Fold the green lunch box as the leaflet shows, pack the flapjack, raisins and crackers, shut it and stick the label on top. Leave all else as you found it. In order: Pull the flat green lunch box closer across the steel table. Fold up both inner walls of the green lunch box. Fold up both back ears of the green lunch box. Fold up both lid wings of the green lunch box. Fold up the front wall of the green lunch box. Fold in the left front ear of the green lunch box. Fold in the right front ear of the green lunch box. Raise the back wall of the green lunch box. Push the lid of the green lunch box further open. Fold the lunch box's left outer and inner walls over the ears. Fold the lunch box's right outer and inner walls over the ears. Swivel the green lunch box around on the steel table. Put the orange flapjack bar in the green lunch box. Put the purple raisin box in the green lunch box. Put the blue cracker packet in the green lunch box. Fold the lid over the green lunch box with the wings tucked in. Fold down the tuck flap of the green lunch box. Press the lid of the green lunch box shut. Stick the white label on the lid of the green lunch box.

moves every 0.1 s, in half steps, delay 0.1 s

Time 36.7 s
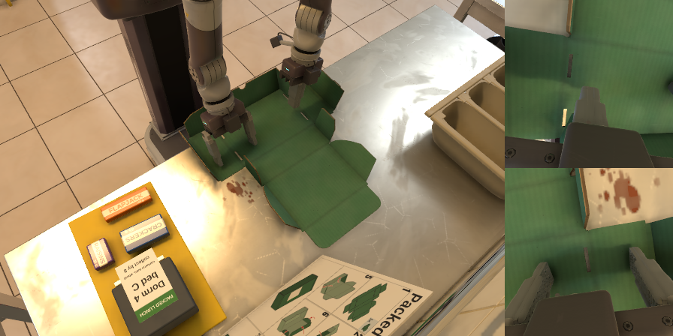C561 R496691368525590465419500442094e476570393 L534683400493596472418478447000e530562431

hold
hold
hold
hold
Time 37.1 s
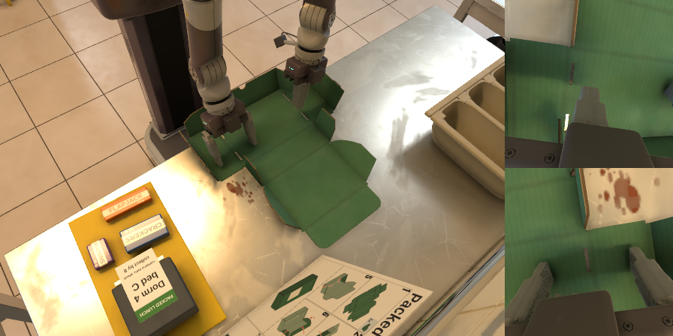C561 R496691368525590465419500442094e476570393 L535683400493595471418478447000e531561432

hold
L498500499
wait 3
R494500504 L514500498496498485540
R493478505502498501460 L526498501491496472540
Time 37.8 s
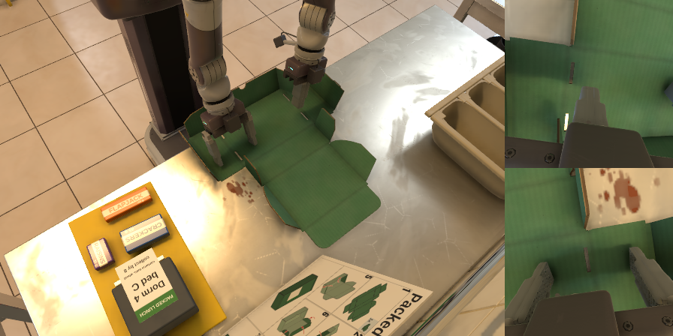C561 R496691368525590465419500442094e476570393 L535683400493595471418478447000e531561432

R489452510502498496460 L515498514487494467540
R483434516500498491460e484466506 L502498528482494467540e451518547
R480432519501498489460e471442506 L497500534481494466536e465518518
R465436527510496489460e451438501 L502506532481492466500e474526499
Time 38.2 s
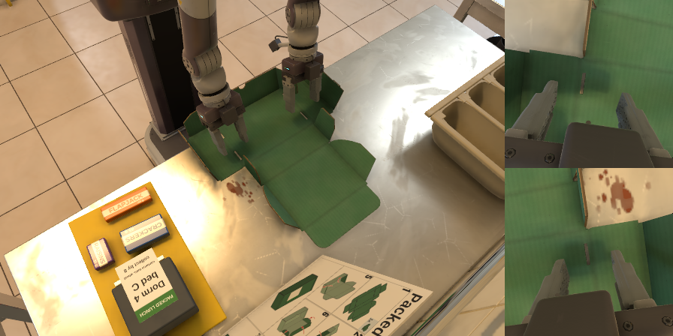C561 R493683370528590466419503441052e472562394 L539683401514591462417490446080e522564441

R437440543522492491477 L501516529479492470500e475542497
R417450562529490490500 L500518518484496479500
R408470576531490491500 L502520501492498489500
R411502579530490492500 L505520485
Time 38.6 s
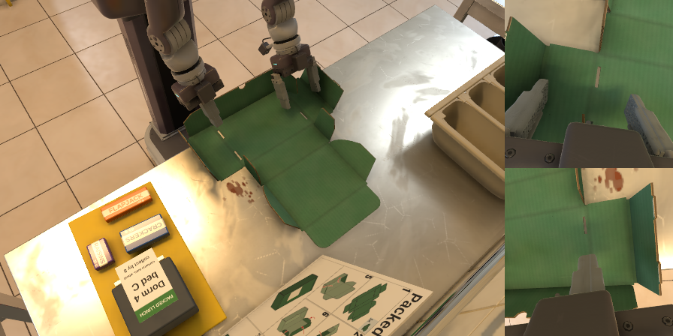C561 R482671379536591479423517438000e459549393 L539685407534580451418500443094e517570441

R420532575528490493500 L509518473
R445564554520494494500 L507518472
R476590522 L501518474
R497584492499500497500 L496516485
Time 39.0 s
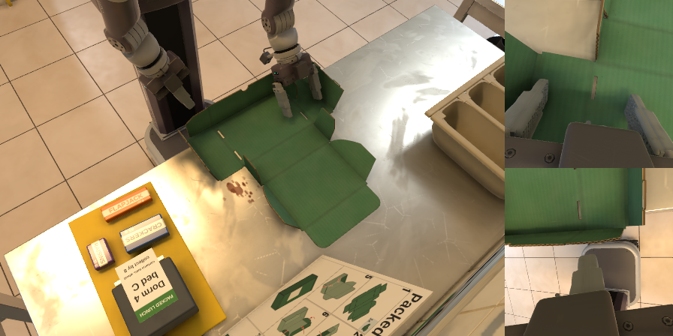C561 R467676393542591498428532438000e448556381 L541689402535580451418500443094e518575438

R509554473488500492500 L495516496
R514526462486500491500 L496516503
R518508453491500496500 L498522504
R526498450495502502500 L498524504
